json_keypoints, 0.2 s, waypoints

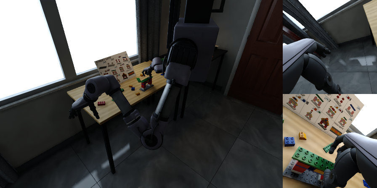R 348 -463 116, 5 -6 -100, 81 -58 7, 26, tips 15 18 108, 23 75 110, 5 43 74, -11 40 66, -27 37 59. L 460 340 288, 0 0 -100, -100 0 0, 96, tips 15 12 123, 26 -105 124, 5 -106 125, -16 -106 122, -40 -102 103. Base. Camera 32 813 789, 24 -80 -55, -96 -27 -1
{"right": {"points": [342.8, -455.9, 235.2, 329.9, -450.2, 113.9, 367.0, -476.5, 117.3], "thumb": [15.3, 18.3, 108.0], "index": [23.4, 74.6, 110.0], "middle": [5.0, 43.3, 73.9], "ring": [-11.3, 40.3, 66.0], "little": [-27.0, 37.2, 59.1]}, "left": {"points": [459.9, 340.2, 407.8, 401.9, 340.1, 287.8, 517.9, 340.1, 287.8], "thumb": [15.0, 12.0, 123.1], "index": [25.9, -105.4, 124.4], "middle": [5.0, -106.2, 125.3], "ring": [-16.1, -106.3, 121.7], "little": [-39.7, -102.0, 103.2]}, "base": [0.0, 0.0, 0.000]}

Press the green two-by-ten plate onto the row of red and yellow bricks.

{"right": {"points": [331.2, -452.1, 240.6, 329.1, -451.6, 118.5, 366.2, -477.7, 126.4], "thumb": [15.3, 18.1, 108.5], "index": [23.7, 74.3, 110.0], "middle": [5.0, 43.3, 74.0], "ring": [-11.4, 40.4, 65.6], "little": [-27.4, 37.2, 58.5]}, "left": {"points": [459.9, 340.1, 407.8, 402.0, 340.0, 287.8, 518.0, 340.0, 287.9]}, "base": [0.3, 0.1, 0.000]}
